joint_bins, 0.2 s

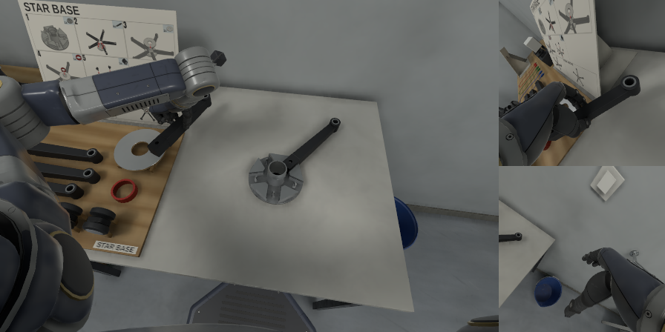R joints 75 86 -46 90 78 -98 8, 463 -427 314, 0 0 -100, 100 0 0, 96, tips 15 -12 123, 21 106 124, 4 106 125, -13 107 122, -28 104 102. L joints 40 81 -94 95 50 -107 119, 508 261 81, -1 0 -100, -37 -93 0, 19, tips 15 -30 124, 24 -63 125, 6 -64 125, -10 -43 56, -22 -41 51. Torso joints 505. Base. Head 9 58. Camera 102 10 572, 52 8 -85, 16 -99 0

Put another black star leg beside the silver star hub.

128 128 128 128 128 128 128 255 128 128 128 128 128 128 128 128 128 128 128 128 128 128 128 97 136 123 99 157 114 173 12 128 128 128 128 128 128 128 128 128 128 128 128 128 128 128 129 128 128 128 128 128
